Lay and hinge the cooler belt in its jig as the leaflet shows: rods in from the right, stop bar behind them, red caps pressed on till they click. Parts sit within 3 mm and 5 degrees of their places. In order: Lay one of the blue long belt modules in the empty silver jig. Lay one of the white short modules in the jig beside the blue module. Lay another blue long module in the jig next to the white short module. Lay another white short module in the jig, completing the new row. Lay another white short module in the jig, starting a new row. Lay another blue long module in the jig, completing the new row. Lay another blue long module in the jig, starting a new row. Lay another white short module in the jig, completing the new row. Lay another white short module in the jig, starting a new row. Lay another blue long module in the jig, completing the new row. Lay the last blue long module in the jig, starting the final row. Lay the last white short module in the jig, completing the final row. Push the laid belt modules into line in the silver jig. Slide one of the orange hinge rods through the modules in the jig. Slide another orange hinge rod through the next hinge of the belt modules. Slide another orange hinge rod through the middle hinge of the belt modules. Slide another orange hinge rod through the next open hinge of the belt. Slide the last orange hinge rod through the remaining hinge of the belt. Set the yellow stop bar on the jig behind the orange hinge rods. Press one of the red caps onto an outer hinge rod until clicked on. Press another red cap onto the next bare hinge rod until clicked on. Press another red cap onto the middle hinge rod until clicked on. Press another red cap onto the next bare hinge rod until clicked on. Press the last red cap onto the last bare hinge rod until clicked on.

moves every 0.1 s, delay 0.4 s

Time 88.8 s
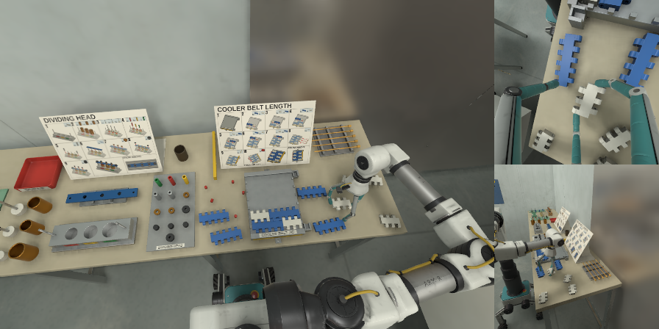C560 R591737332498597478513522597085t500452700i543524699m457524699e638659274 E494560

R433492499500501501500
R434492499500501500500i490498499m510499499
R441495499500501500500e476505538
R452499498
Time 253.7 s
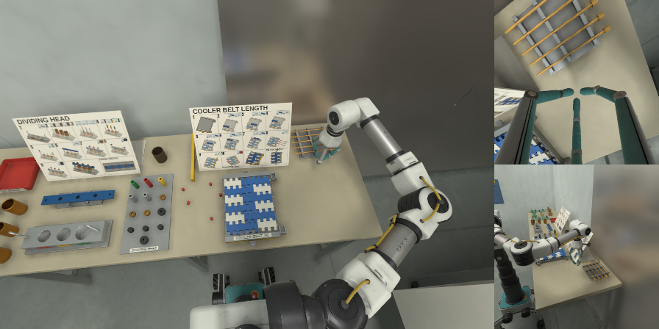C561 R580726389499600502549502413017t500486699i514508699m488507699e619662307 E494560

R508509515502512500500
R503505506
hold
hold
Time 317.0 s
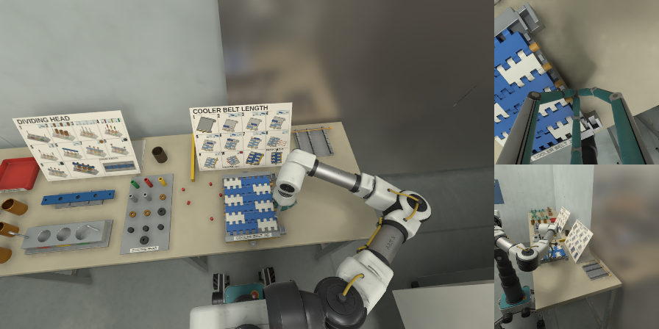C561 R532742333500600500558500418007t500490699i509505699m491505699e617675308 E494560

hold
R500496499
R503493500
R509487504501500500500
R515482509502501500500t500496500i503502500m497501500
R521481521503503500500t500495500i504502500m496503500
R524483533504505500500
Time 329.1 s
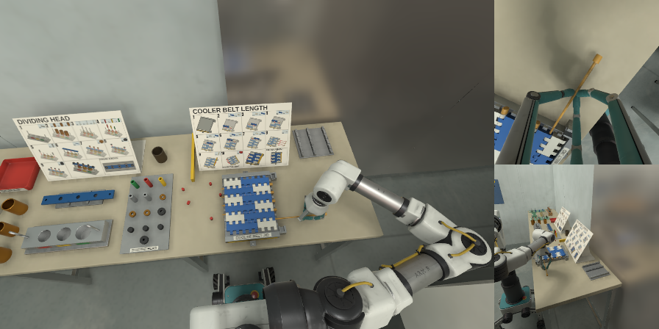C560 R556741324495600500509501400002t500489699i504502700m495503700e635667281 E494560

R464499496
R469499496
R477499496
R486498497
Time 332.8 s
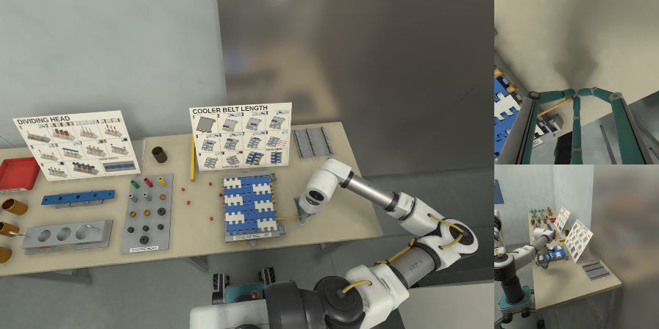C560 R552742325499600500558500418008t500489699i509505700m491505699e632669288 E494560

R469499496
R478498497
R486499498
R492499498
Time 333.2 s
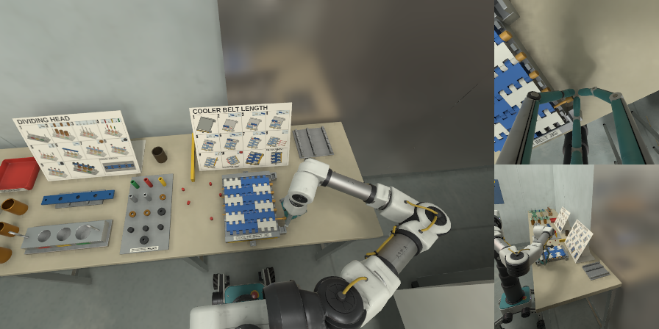C560 R538741324500600500558500418008t500489699i509505700m491505699e623674301 E494560

hold
hold
Rm499499501
Rm499498501
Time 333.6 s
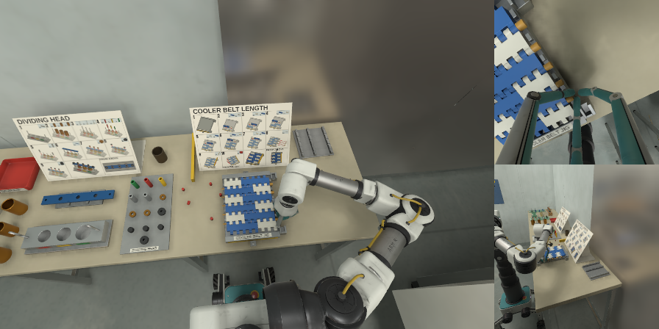C561 R533741323500600500558500418007t500490699i509505700m492506699e619676306 E494560

hold
Rt500498501
R497499497m498498500
R497499496
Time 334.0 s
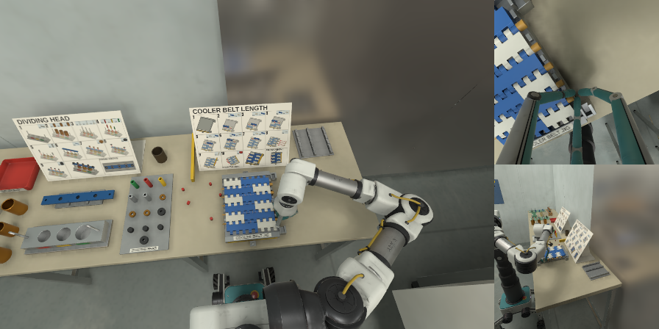C561 R532741323500600500557500418007t500491699i509505700m492506700e618676306 E494560

R497499495
R497499495500499500500
Rt500498501
Rm498498500
Rm497498500
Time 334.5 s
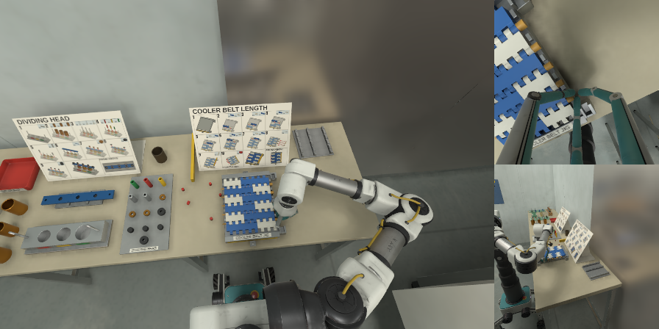C561 R532741323500600500557500418008t500490699i509505700m492506700e618676306 E494560

hold
hold
R497500496
R497500495
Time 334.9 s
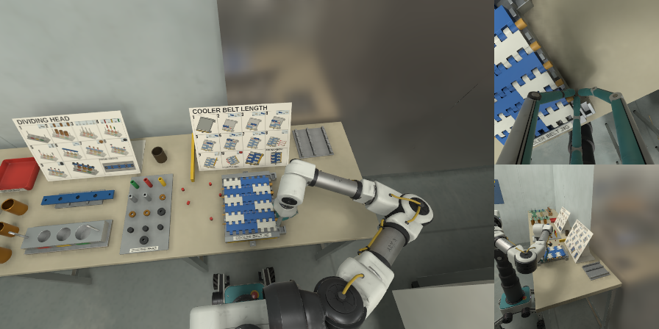C561 R532741322500600500558500418008t500490700i509505700m492505700e618676306 E494560

Rm497499500
Rt500499500
hold
Rm496499500
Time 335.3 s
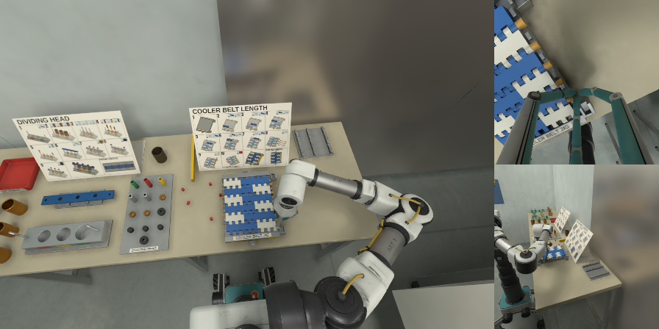C561 R532741322500600500558500418008t500489700i509505700m492505699e618676306 E494560

hold
Rm496499501
hold
hold
R499497497
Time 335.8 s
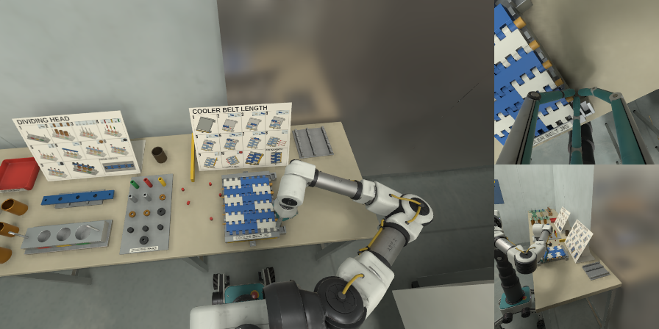C561 R532741322500600500558500418008t500489699i509505700m492505699e618676306 E494560

R501494498
R504487501500497500500
R505480506500494500500t500497500i503501500m493501501
R500476516500486500500t500491500i508504500m492505501
R492476525500478500500t500489500i510506500m492507500
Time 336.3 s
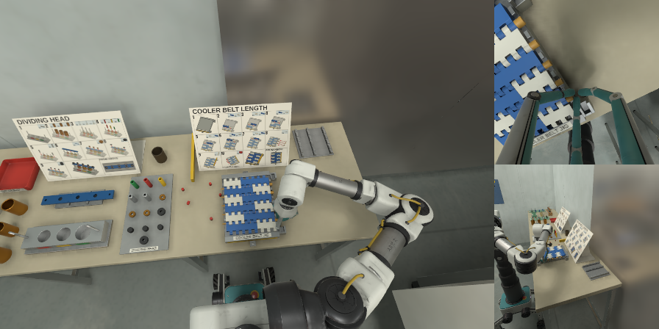C561 R533741322500600500558500419009t500489700i509505700m491505699e619676305 E494560

R482478535500470500500t500493500m496505500
R476481540500464500500m499503499
R472482544500460500500
R471483544501459500500
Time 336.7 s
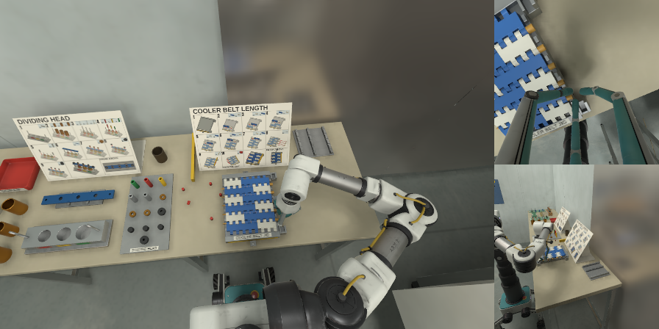C560 R533734326499600500568500427026t500480700i516509700m482509700e619673307 E494560

R471484543501461500500
R473486539501464500500
R479489530501472500500
R485492521501480500500
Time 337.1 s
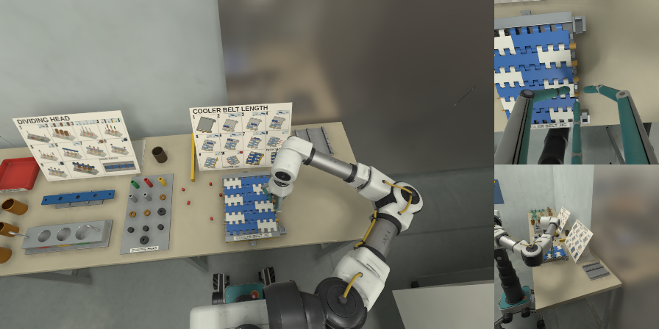C561 R526728340500600499592500462032t500478700i519511700m481511699e609672317 E494560

R492495511501489500500
hold
hold
hold
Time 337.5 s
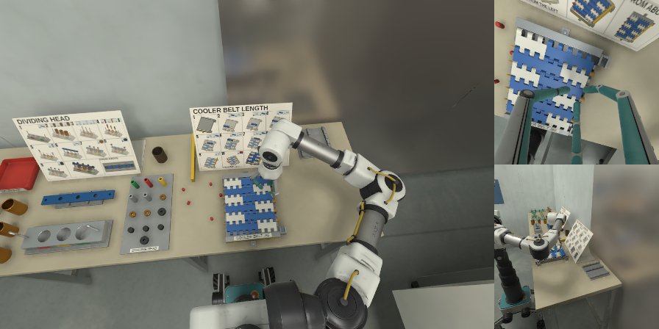C561 R519725351500600499600500496032t500478700i519511700m481511699e601670324 E494560

hold
B500503500
B500511500
B500523499
B501535499
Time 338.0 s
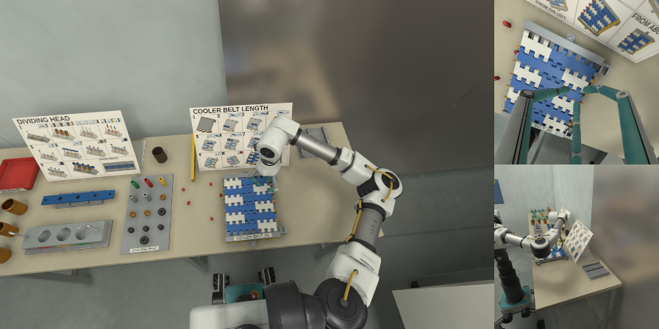C561 R518724353500600500600500501032t500478700i519511700m481511699e600670324 E494560

B501546499
B501555499
B502561499
B502565499
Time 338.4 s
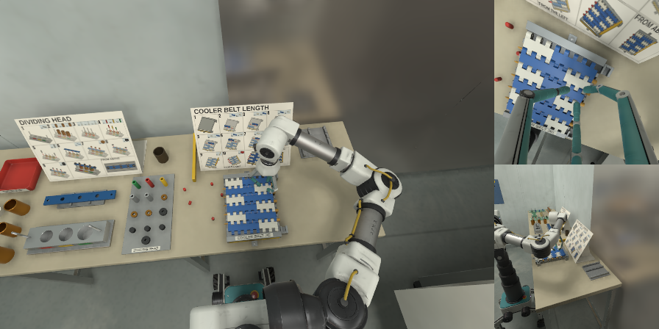C561 R515724353499600500600501500032t500478700i519511700m481511699e592670325 E494560

B502567499
B501567499
B501564499
B501559500
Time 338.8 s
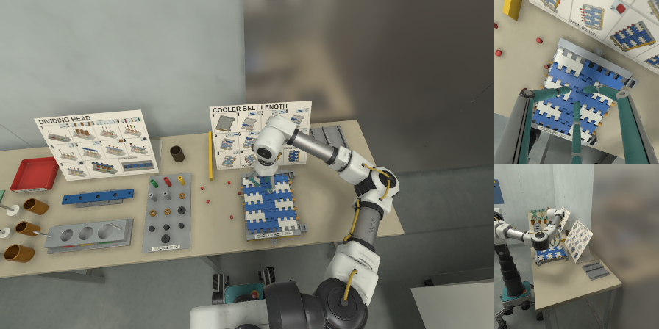C561 R515724353500600500600500501032t500478700i519511700m481511699e592670325 E494560

B502552500
B501543499
B501532499
B500521500
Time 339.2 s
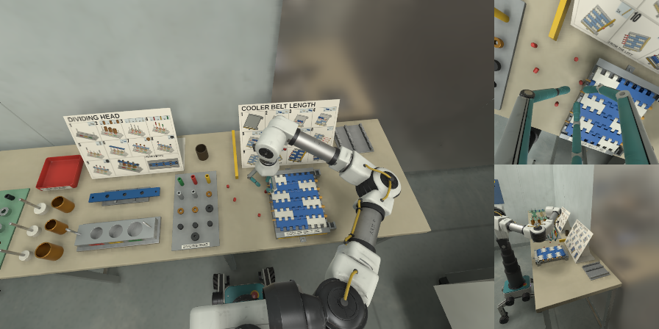C561 R518724353500600500600500501032t500478700i519511700m481511699e597670325 E494560

hold
hold
hold
hold
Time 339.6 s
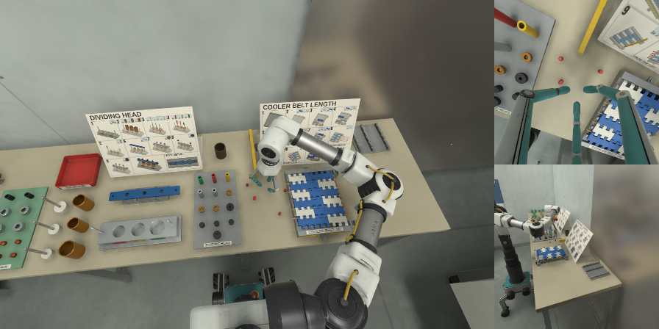C560 R520724353500600500600500500032t500478700i519511700m481511699e603670324 E494560

hold
hold
hold
hold
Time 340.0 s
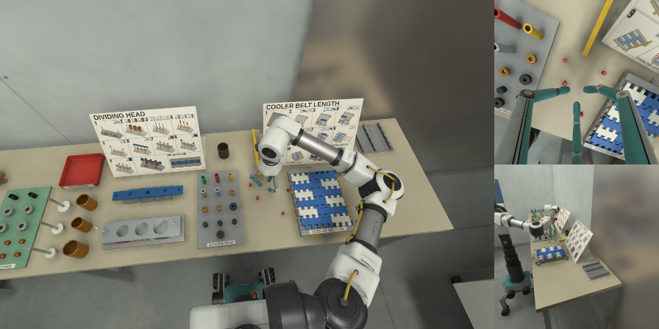C561 R519724353500600500600500500032t500478700i519511700m481511699e601670324 E494560

hold
hold
hold
R496499504500499499500
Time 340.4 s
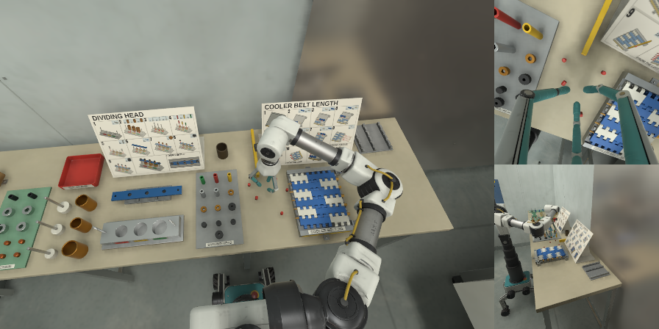C561 R518724353500600500600500501032t500478700i519511700m481511699e599670324 E494560

R492500510500499497500e489491508
R484501522501497493500e476483517
R477502533501496491500e464475523
R471503543502495488500e448474528
R469503548501495487500e441470527
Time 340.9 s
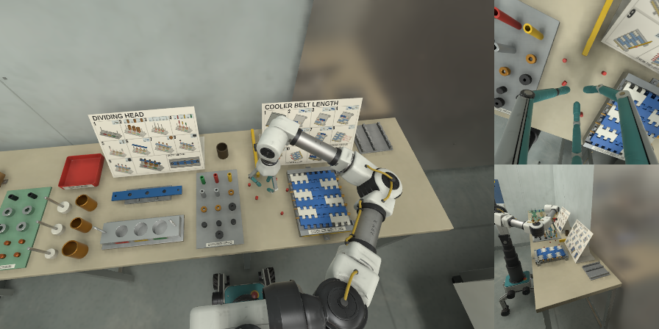C561 R517724354500600500600500501032t500478700i519511700m481511699e598669326 E494560

R471504551502495487500e440471523
R474504553502496489500
R481505555502497492500
R488507556501498495500
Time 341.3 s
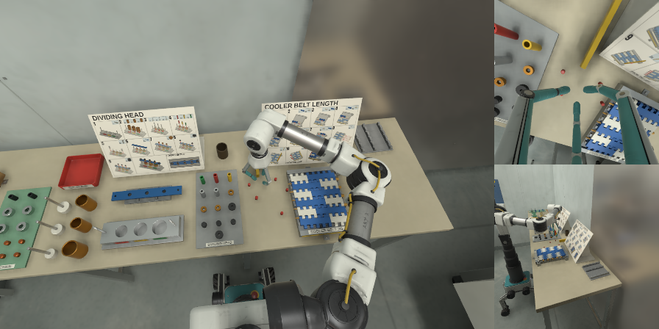C561 R511725365511599500599489505032t500478700i519511700m481511699e582661334 E494560

R495508555
R500509552501499499500
R503510544
R506510534
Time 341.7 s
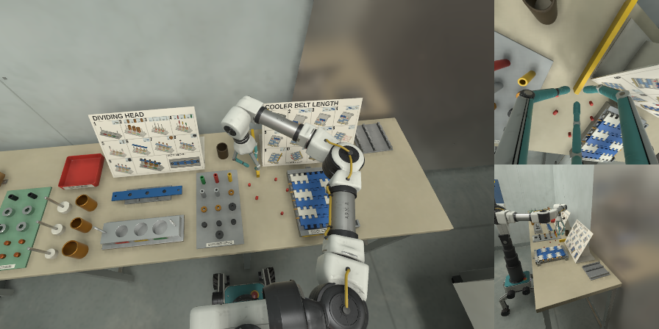C561 R504727383523597501597477510032t500478700i519511700m481511699e564655340 E494560

R506509522
R505506512
R503503506
hold
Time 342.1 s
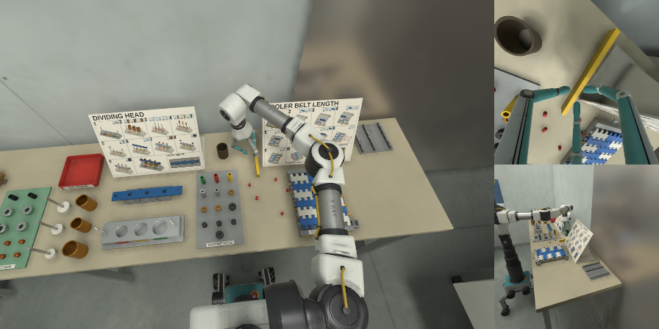C561 R505731400525597501596475510032t500478700i519511700m481511699e554656341 E494560

hold
hold
hold
R501502499
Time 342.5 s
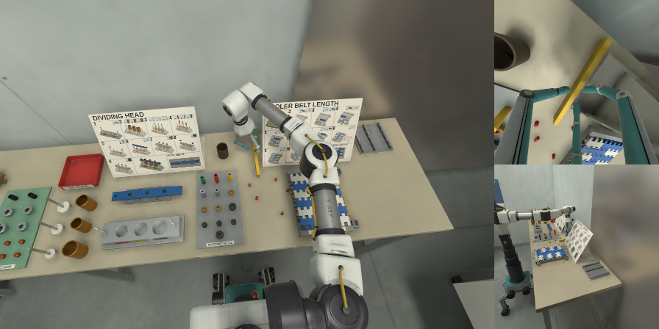C561 R506733405524597502596476510032t500478700i519511700m481511699e552657341 E494560

R504505499500501501500
R508510499500501502500
R510513499500501503500
R509516499500501503500
R505516499
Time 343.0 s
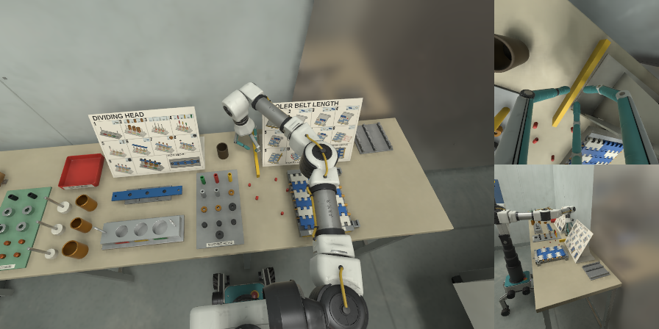C561 R507734405524597502596476510032t500478700i519511700m481511699e553658341 E494560

R502514499
R500510499
R500506498
hold
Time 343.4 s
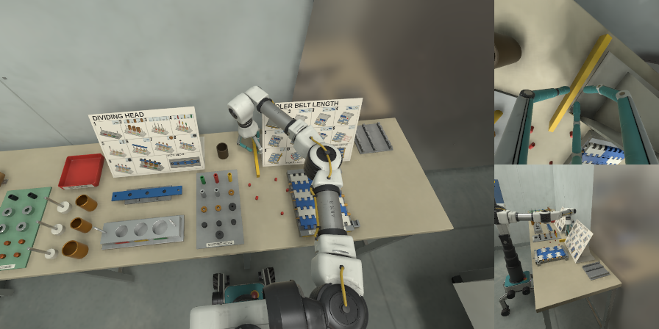C561 R510739405521598502597479509032t500478700i519511700m481511699e557661340 E494560

hold
hold
R499499499t500504500i497498500m502499501
Rt500506500i495497500m504498500
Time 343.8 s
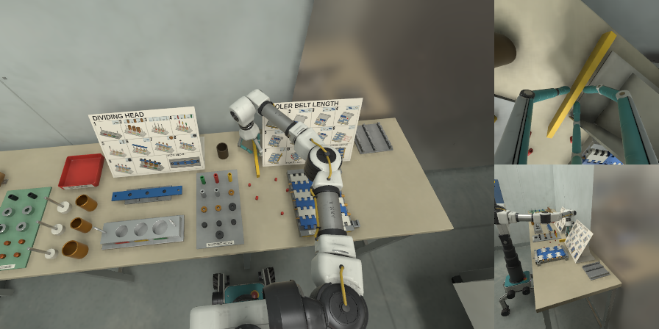C561 R510742405521598502597479509032t500478700i519511700m481511699e557662340 E494560

Rt500506500m504498500
Rt500506500i495497500m505497500
Rt500501500i495497500m504497500
Ri495497500m505497500
Rt500500499i495496499m505496499
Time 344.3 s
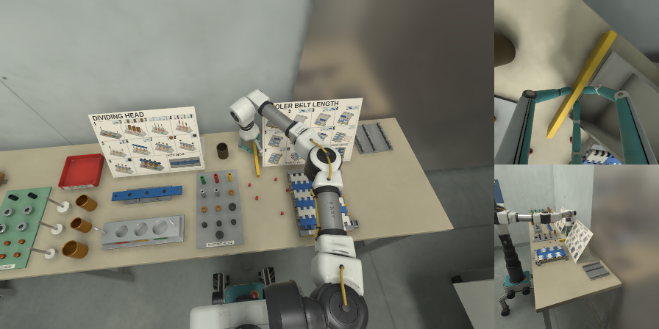C561 R510742405521598502597479509023t500483700i515509700m484509700e557662340 E494560

Ri494496499m505496499
Ri495496499m505496499
Ri495496500m505497500
Ri495496500m504497500
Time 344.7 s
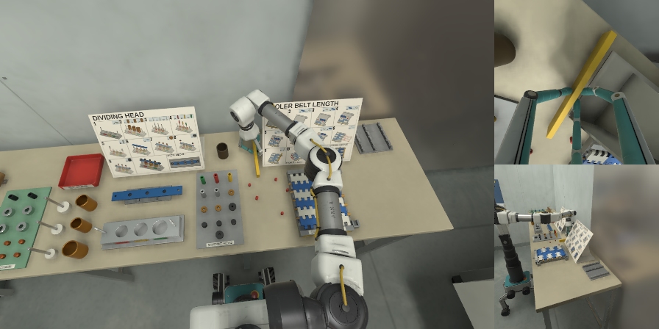C561 R510742405521598502597479509017t500482700i511507700m488508700e557662340 E494560

Ri495496499m505496499
Ri495496499m505496499
Rt500508498i492494496m508494497
Rt500514495i485489492m515490493
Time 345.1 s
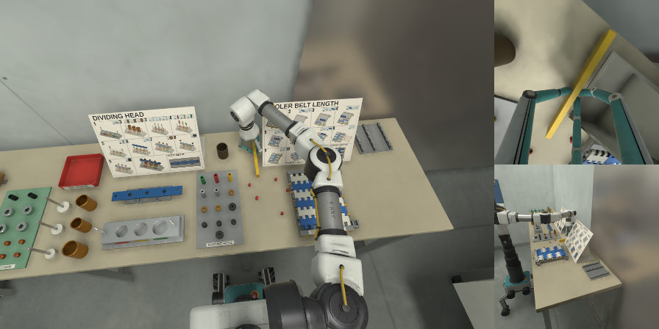C561 R510742405521598502597479509012t500481700i507505701m492506700e557662340 E494560

Rt500519493i479486488m520487489
hold
Ri480487490
hold
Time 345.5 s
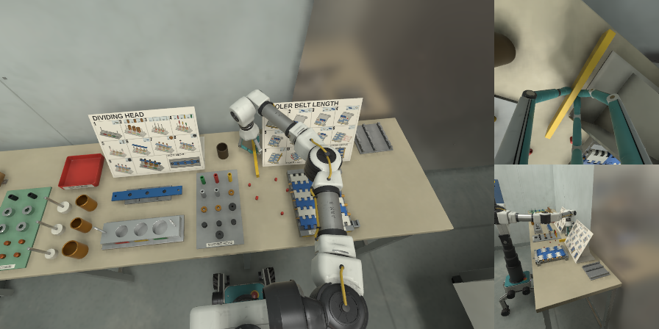C561 R510742405521598502597479509008t500482700i504504700m495504700e557662340 E494560

hold
R499496498
R497493498
R494487496
R490481493
R486475487
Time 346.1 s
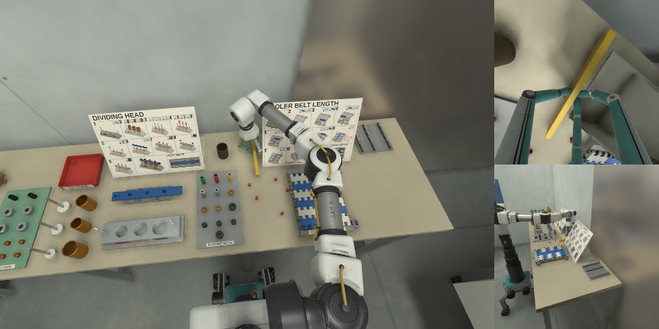C561 R510742405521598502597479509007t500483699i504504699m496504699e557662340 E494560

R485472480
R488473468
R492478456
R499483444
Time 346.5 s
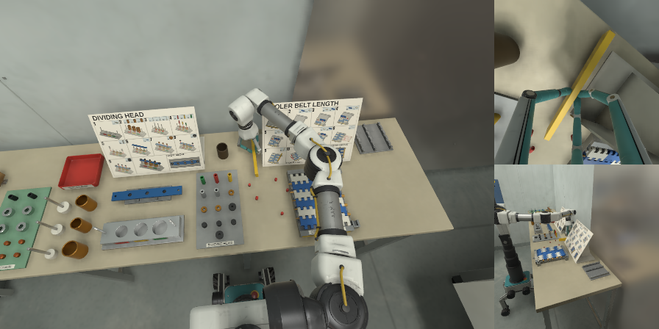C561 R508739404521598502597479509007t500483699i504504699m496504699e557660340 E494560

R505487437500500501500
R511489433499500503500
R515491432499500505500
R521493433498500507500
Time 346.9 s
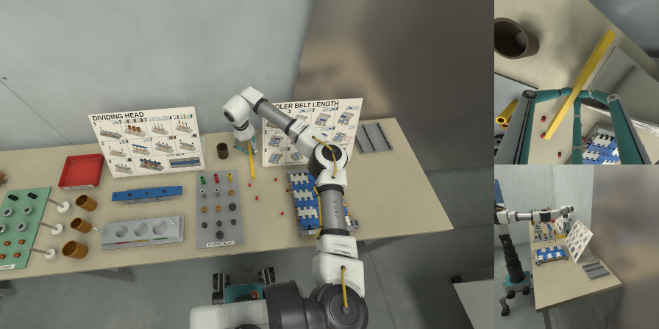C561 R505731393521598502597479509007t500483699i504504699m496504699e563657339 E494560

R526494436498500508500
R533495440498501509500
R539495444498501509500
R547496452498500510500
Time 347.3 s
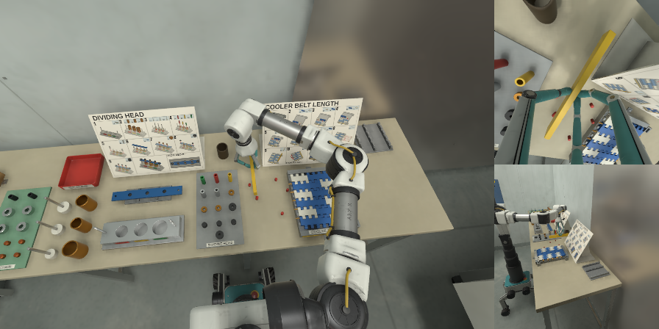C561 R508728372517598503598482509007t500483699i504504699m495504699e580657335 E494560

R554497461498500511500
R560498473498500512500
R564498483498500513500
R567498493498500513500
